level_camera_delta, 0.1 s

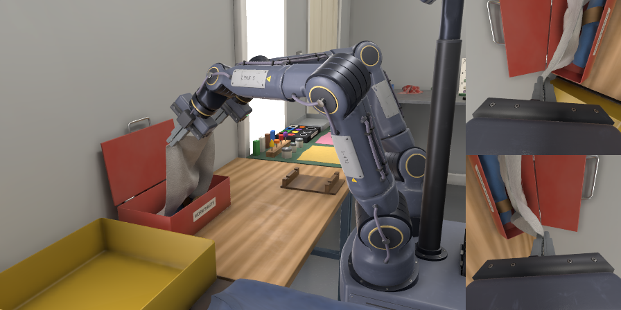R -69 272 1271, -63 70 33, -62 -71 31, 2. L -164 272 1085, -63 71 32, 62 71 -33, 2. Camera 560, -1 28 96, 100 4 0

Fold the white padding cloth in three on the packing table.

R494484505501500502501 L492483503501500503498
